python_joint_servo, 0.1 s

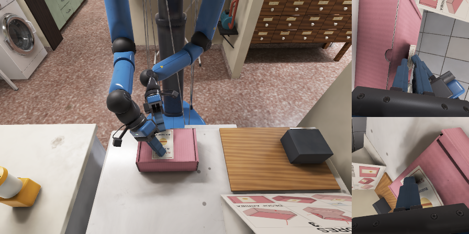R joints -7 22 76 32 -70 -142, 652 -36 93, 39 55 -74, -42 -61 -67, 0. L joints -47 10 80 -66 -64 -16, 565 -36 105, 90 24 -36, 37 0 93, 14. Torso joints 760. Base. Camera 972 16 673, -63 0 -77, 1 100 -1
right.servo_j([-0.118, 0.386, 1.320, 0.561, -1.220, -2.477])
right.gripper.move(0.000)
left.servo_j([-0.821, 0.177, 1.393, -1.157, -1.119, -0.285])
left.gripper.move(0.014)
torso.move(0.760)
base.move(0.000, 0.000, 0.000)

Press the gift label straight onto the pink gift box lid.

right.servo_j([-0.118, 0.388, 1.311, 0.559, -1.218, -2.478])
left.servo_j([-0.847, 0.160, 1.426, -1.155, -1.150, -0.289])
